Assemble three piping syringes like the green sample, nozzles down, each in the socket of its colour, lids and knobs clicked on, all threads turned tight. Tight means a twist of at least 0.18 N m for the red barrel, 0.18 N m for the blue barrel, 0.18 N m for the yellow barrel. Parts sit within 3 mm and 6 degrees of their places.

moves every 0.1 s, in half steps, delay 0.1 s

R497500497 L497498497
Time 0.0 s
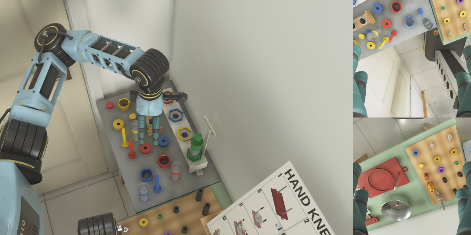C559 R470740295500600500504500600112t519434631i519566631m481566631r481434631e481695220 L491721380500600500496500400112t519566631i519434631m481434631r481566631e430692417

B502505506
B505515520
B508526535
R500500513 B510531541
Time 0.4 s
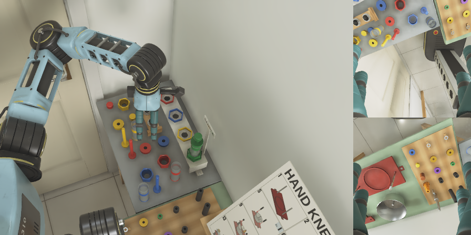C559 R471740300500600501500499600112t519434631i519566631m481566631r481434631e484695225 L489720386500600501500501400112t519566631i519434631m481434631r481566631e427692420

B509527534
B505514518
hold
hold
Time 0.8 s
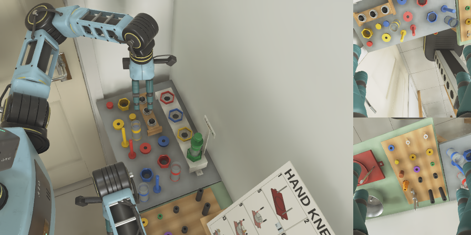C559 R474741321500600498492501600112t519434631i519566631m481566631r481434631e494695244 L484722407499600499508499400112t519566631i519434631m481434631r481566631e418692433

hold
hold
hold
hold
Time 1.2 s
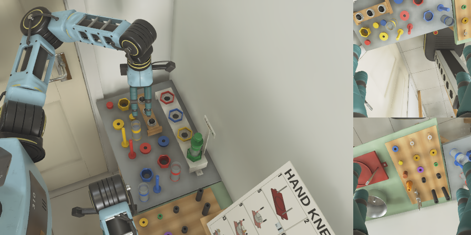C559 R473740315500600500492500600112t519434631i519566631m481566631r481434631e494695244 L484720402499600500508500400112t519566631i519434631m481434631r481566631e419692432

L498500501
hold
R497498489
hold
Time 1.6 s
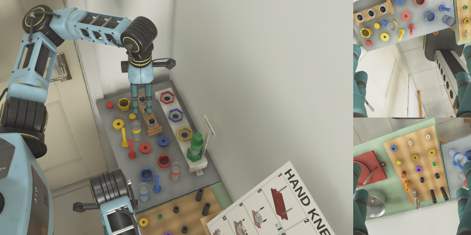C559 R473740317500600500492500600112t519434631i519566631m481566631r481434631e494695244 L484721404499600500508500400112t519566631i519434631m481434631r481566631e419692433

hold
hold
R498502499 L498502499
R497512495e501514498 L497512495e502512501
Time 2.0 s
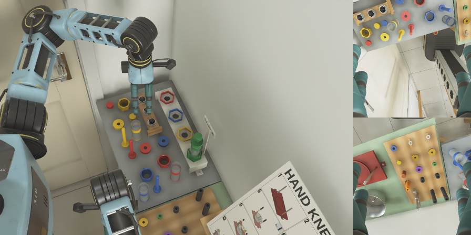C559 R473740317500600500492500600112t519434631i519566631m481566631r481434631e494695244 L484721404499600500508500400112t519566631i519434631m481434631r481566631e419692432

R497530495e500530500 L498528493e500528500
R497548495e500546500 L497546495e500544500
R499558498e500554500 L498556499e498552499
R498558499e500556500 L498558499e500556500
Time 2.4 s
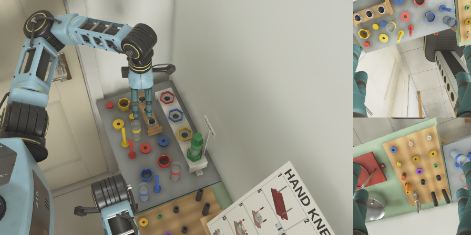C559 R473746316500600500492500600112t519434631i519566631m481566631r481434631e494699244 L484727403499600500508500400112t519566631i519434631m481434631r481566631e419696433

R498556499e500556500 L496556499e500556500
R499552498e500554500 L497550497e502552501
R497540497e500548500 L497540497e502544499
R497524497e499532502 Le502530499
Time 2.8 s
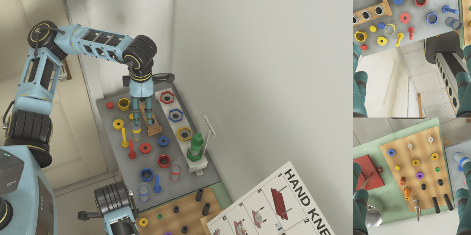C559 R473756317500600500492500600112t519434631i519566631m481566631r481434631e494709244 L484737404499600500508500400112t519566631i519434631m481434631r481566631e418706433

hold
hold
hold
hold
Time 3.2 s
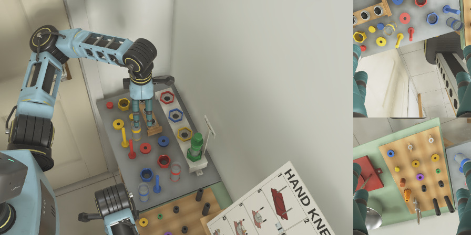C559 R473758317500600500492500600112t519434631i519566631m481566631r481434631e494713244 L484739404499600500508500400112t519566631i519434631m481434631r481566631e419710432

R499500498 L500500494501478498500t500489500i500511500m500511500r500489500
L503500490501456498500t500488500i500512500m500512500r500488500
L506500487501428498500t500489500i500511500m500511500r500489500
L508500486500408500500t500489500i500511500m500511500r500489500
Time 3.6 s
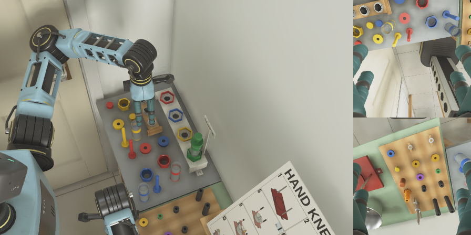C559 R473758317500600500492500600112t519434631i519566631m481566631r481434631e494712244 L485739403500600500524500403096t519556631i519444631m481444631r481557631e419710432

L508500486500394500500t500489500i500511500m500511500r500489500
L509500484500388500500t500489500i500511500m500511500r500489500
L510506482498386499500t500489500i500511500m500511500r500489500
L510510482498386499500t500489500i500511500m500511500r500489500
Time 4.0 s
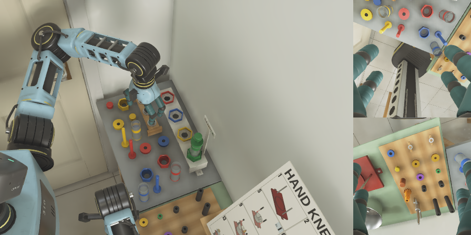C559 R473758317500600500492500600112t519434631i519566631m481566631r481434631e494712244 L487739401500600500577500436071t519543631i519455631m481455631r481545631e421707432

L509516484500386500500t500496500i500509500m500509500r500490500
L509520484500386500500t500496500i500504500m500504500r500496500
L509526484500386500500
L510534482500386500500t500492499i500509499m500509499r500492499
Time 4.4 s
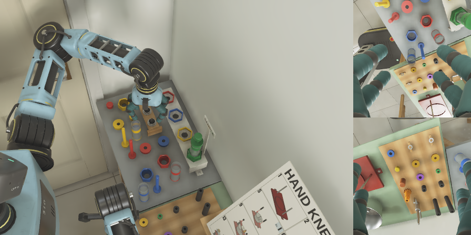C559 R473758317500600500492500600112t519434631i519566631m481566631r481434631e494712244 L489742398500600500600500500055t519535631i519464632m481464632r481535632e422706432

L510542482500386500500t500499499i500501499m500501499r500499499
L509552484501384498500t500501500i500501500m500501500r500499500
L509564484499384498500i500498500m500498500r500502500
L509578484499386498500e512522502
